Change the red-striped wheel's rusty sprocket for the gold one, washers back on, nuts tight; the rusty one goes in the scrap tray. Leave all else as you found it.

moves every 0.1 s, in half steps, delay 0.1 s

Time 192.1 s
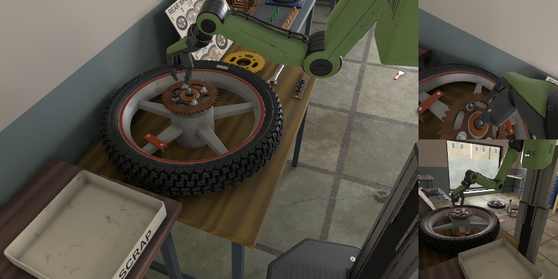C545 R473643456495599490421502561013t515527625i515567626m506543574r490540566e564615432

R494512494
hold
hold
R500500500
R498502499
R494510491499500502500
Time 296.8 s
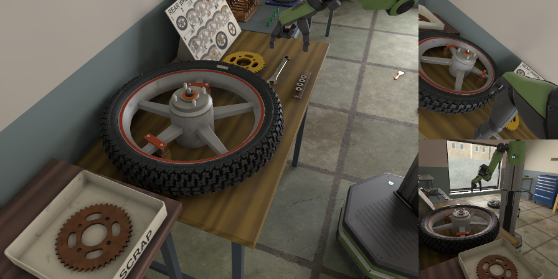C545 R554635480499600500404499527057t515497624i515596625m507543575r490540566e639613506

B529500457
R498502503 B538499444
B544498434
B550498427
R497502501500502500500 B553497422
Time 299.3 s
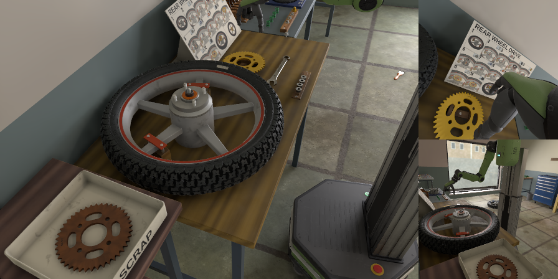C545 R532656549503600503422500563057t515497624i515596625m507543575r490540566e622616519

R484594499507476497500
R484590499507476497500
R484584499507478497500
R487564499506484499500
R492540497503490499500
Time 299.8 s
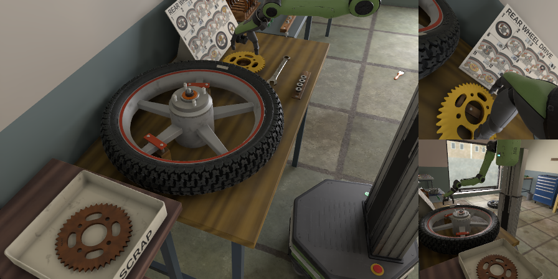C545 R528678549505599510411500546057t515497624i515596625m507543575r490540566e617617514

R497518501503494499500
R500504500
R500500500
hold
hold
R500508500
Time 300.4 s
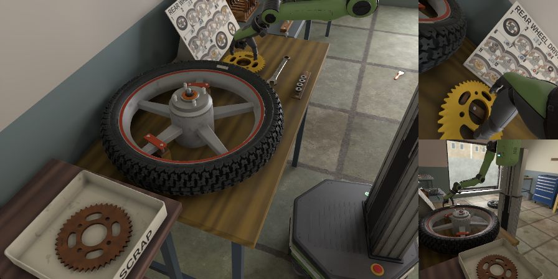C545 R527681549505599511410500544057t515497624i515596625m507543575r490540566e616617514

R501516498497502501500
R501524498
R500524500
R500522500
R500520500
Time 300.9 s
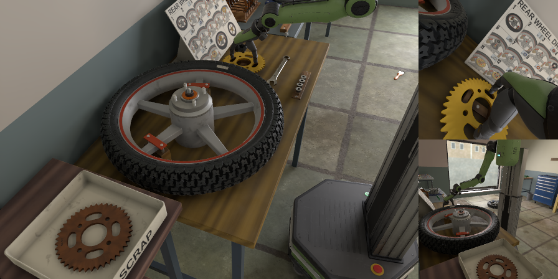C545 R527685549505599510410500544057t515497624i515596625m507543575r490540566e614616514

R500516500
R500514500500500500500
R500508500
hold
hold
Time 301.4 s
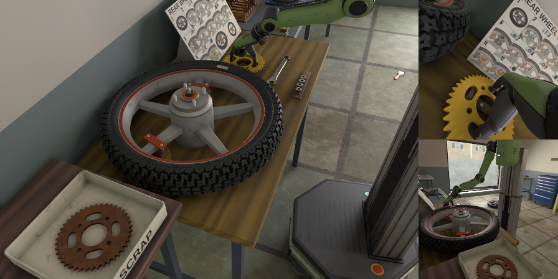C545 R527689549505599509410500544057t515497624i515596625m507543575r490540566e613616513

Rt500506500i500491496
Rt500510495i500486489
Rt500512490i500488489
Rt501514497i501491503m500500499r500500499
Rt500522504i502475506m500500497r500500497
Rt500533502i504457500
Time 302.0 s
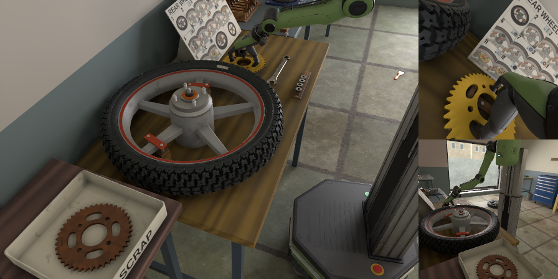C545 R527690550505599509410500544049t517505621i514595620m507543574r490540566e613616513

Rt500540497i505452492m500500497r500500497
Rt502546493i505456487m500500497r500500497
Rt503548492i505459485m500500497
R501504498500500500500t504549492i504460485m500500497r500500497
Rt504548492m500500497r500501497
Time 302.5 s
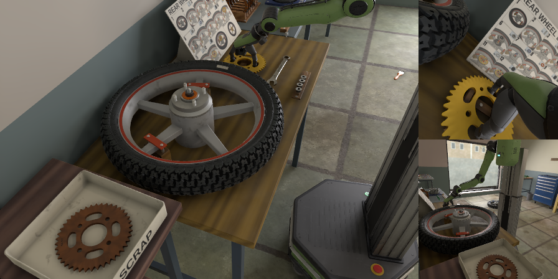C545 R527689550505599509410500544051t514500624i516588623m507543569r490540561e613616513

hold
Rt506548492m500500497r500501497
R501496503
R501488503
R500470504501504503500t507547492i504461488m500501498r500501499
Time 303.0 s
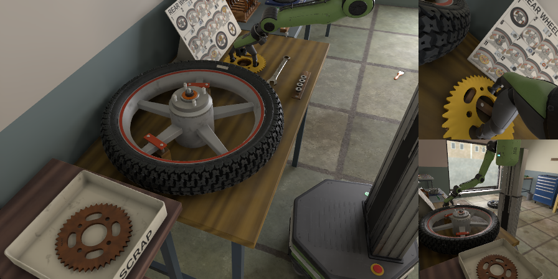C545 R527689549506599509410501544050t513501624i516588621m507544565r490541557e612616513

R497446505501506503500
R499422506500508500500
R503400507500510500500
R507392511500514500500
R508392517500518500500
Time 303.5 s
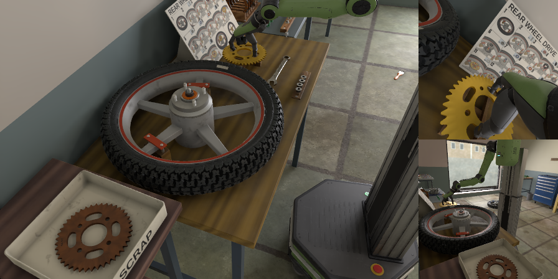C545 R528675551506599508413501549051t516501624i517588621m507544563r490542556e617616516

R511398523500522500500
R515402533500526500500
R520406540500530500500
R523410542500534500500
R522424537500530500500
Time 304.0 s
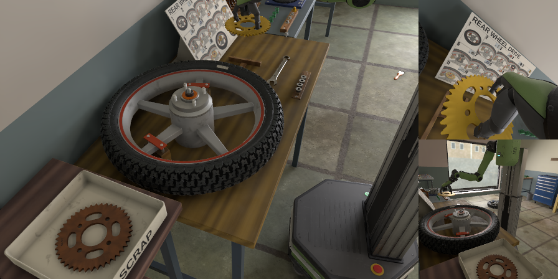C545 R532649558508599507426501567051t516501624i517588621m507544563r490542556e618613525

R516444527500522500500
R509464515500514500500
hold
hold
hold
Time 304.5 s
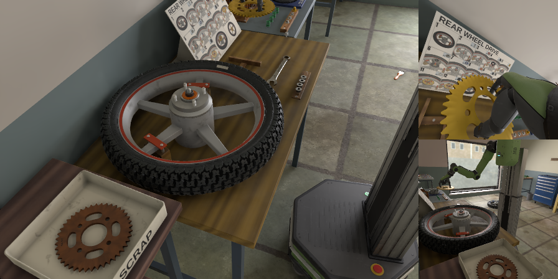C545 R535638565509599505439501579051t516501624i517588621m507544563r490542556e617609531

R501496498500500500500
B499500500
R499494497 B495500506
B486500517
B475499529
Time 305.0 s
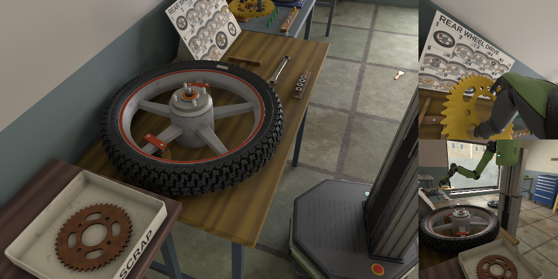C545 R535638564509599505439501579051t516501624i517589621m507544563r490542556e617609531

B465499537
R507490493 B457499544
B450498554
B445498564
R499494497 B441497570
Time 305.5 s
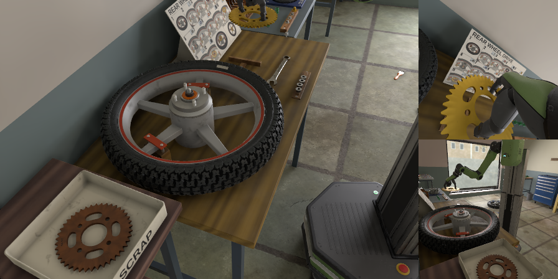C545 R535638538507599507424501565051t516501624i517589621m507544563r490542556e623609521

B439497574
R500494496 B438497577
B440497574
Rt503546492i503460489m500501499r500501500 B444497572
B449497566
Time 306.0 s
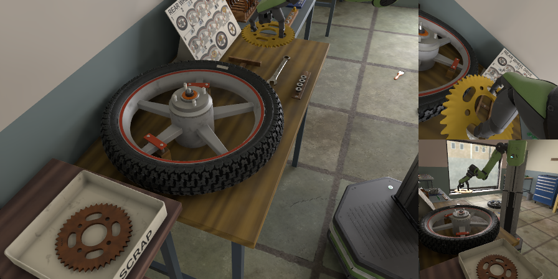C545 R545637507505599508410501544051t516501624i517589621m507544563r490542556e632609513

R498498499500500500500 B455498557
B462498547
B471499536
B481499524
R498496499 B492500511
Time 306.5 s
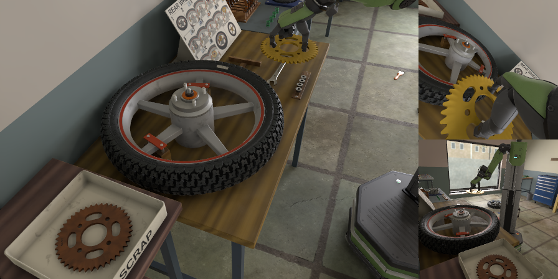C545 R557637483503599509403501525051t517501624i517589621m507545562r490543556e642609507

B503500508
R497498498 B513500514
B524500528
B534501542
R496496491 B543502553
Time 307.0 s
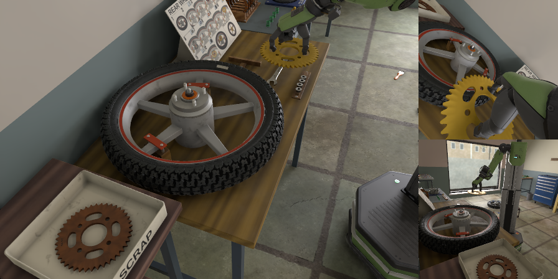C545 R553637477503600509402501522051t517501624i516589621m507545562r490543556e637609504

B551503560
B558504565
R500496496 B563505570
B567505572
B569506573
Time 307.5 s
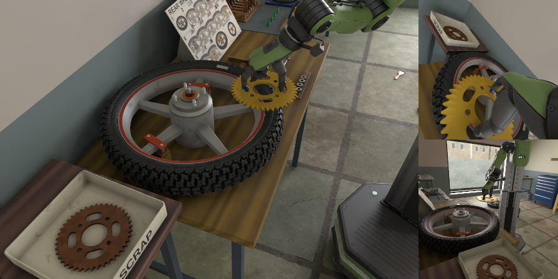C545 R527638427501600510400501500051t517501624i516589621m507545562r490543556e603609471

B568506573
B567506571
Rt502545492i503459489 B564505565
R506492499 B559504559
B553504553
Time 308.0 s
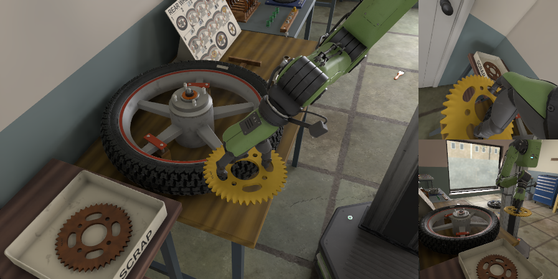C545 R510638352498599510404501471051t517501624i516589621m507545562r490543556e568609413

B545503546
B536503536
R506492506 B526502525
B515502513
R504492509 B506501502
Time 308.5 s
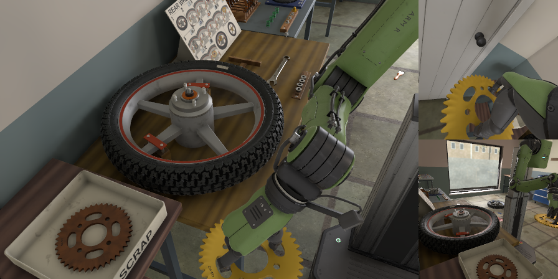C545 R509638314497599510409501458051t517501624i515588620m507545562r490543556e560609387

B502501496
Rt501545493 B503501489
B506501482
B509501473
B512501463
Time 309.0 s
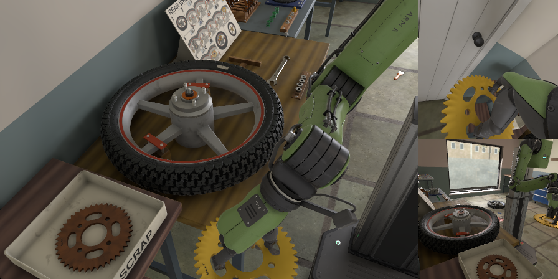C545 R506637317497599510408501460051t517501624i515588620m507545562r490543556e558609388

R502496501t500545493 B514501454
R502494504 B516500446
R502494504 B517500439
B519500432
R501496498500500500500 B521500426
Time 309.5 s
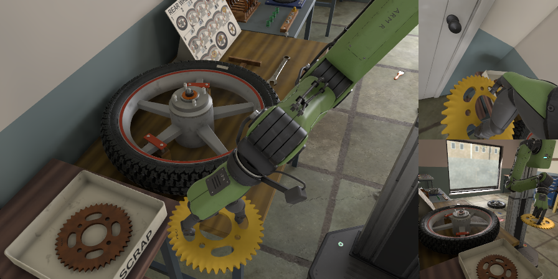C545 R493638333498599510403501475051t515501624i515588620m507545562r490543556e556609396

B524499420
R500496500 B525499414
R502494501 B525498410
B526498407
R503494502 B527498406
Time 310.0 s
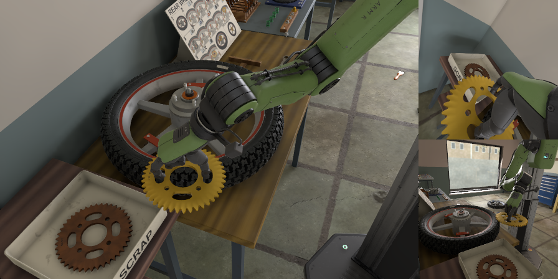C545 R478638365501599510400501501051t515501624i515588620m507545562r490543556e555609410

B528497405
B528497403
B528497405
B527497409
B527497410
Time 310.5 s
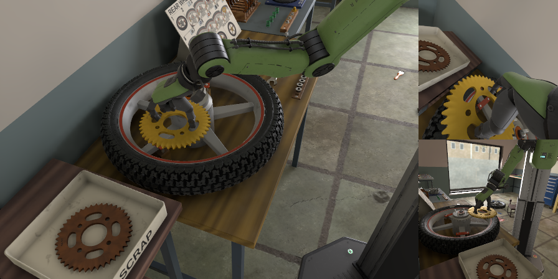C545 R472638409504599510406501533051t515501624i515588620m507545562r490543556e559609426

B526497414
B525497418
B524497423
B522497429
B520498436
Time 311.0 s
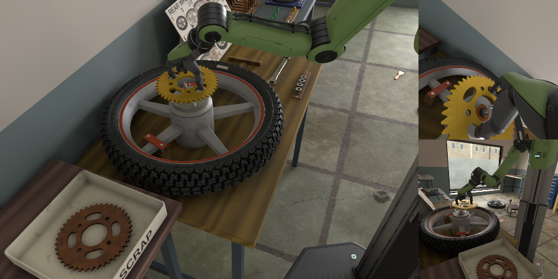C545 R479638449507599508420501559051t515501624i515588620m507545562r490543556e567609440

R502492497 B518498443
R500492496 B517498450
B515498456
B512498465
B509499472
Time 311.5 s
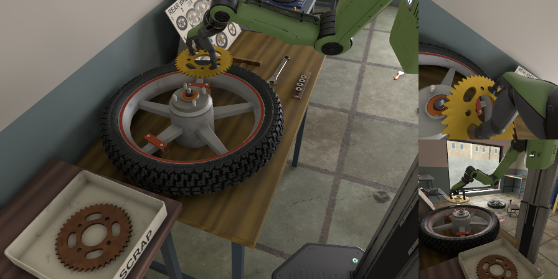C545 R491638475508599506434501575051t515501624i515588620m507545562r490543556e575609448

B507499480
B504499487
R499494494 B502499494
hold
hold
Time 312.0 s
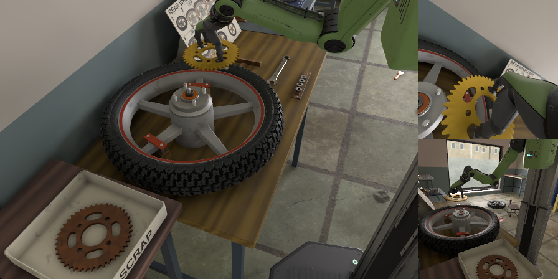C545 R495638483509599505439501579051t515501624i515588620m507545562r490543556e578609450

hold
hold
R494496487500494500500 B500500500
R485500472499486502500
R472502450499476502500
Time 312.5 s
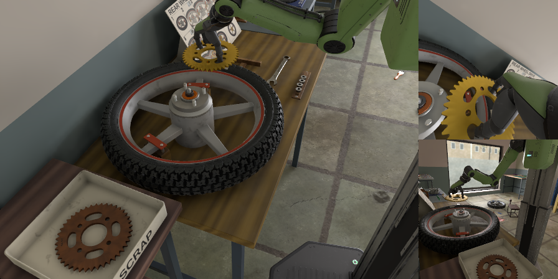C545 R494638481508599505436501577051t515501624i515588620m507545562r490543556e577609450

R463504435499468502500
R458504427499464502500
R458506427499464502500
R457508429501464503500
R459510433502466501500
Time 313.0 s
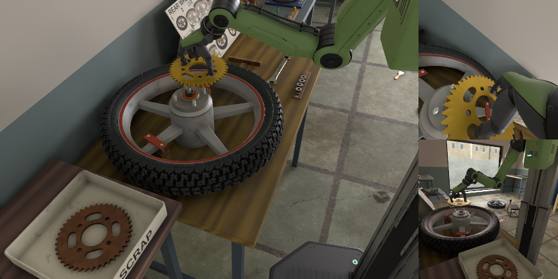C545 R484641465505600507417501555051t515501624i515588620m507545562r490543556e573614439

R468516445500474500500
R479520459499482502500
R490520478
R498516492
R501514498
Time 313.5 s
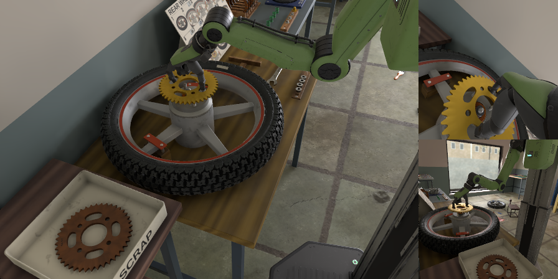C545 R478647455503600508408500540051t515501624i515588620m507545562r490543556e569616430

R501514498
R501510498500500500500
R502506497
R499502497
R501500498
